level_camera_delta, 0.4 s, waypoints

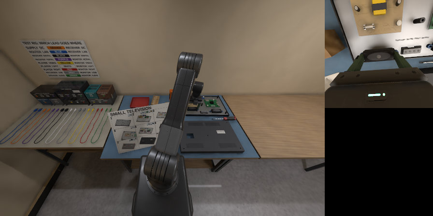R 270 689 690, 0 100 0, 100 0 -3, 87. Base. Head 0 45. Camera 757, 0 71 71, 100 0 0

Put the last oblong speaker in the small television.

R498503500500500500490 B500500500
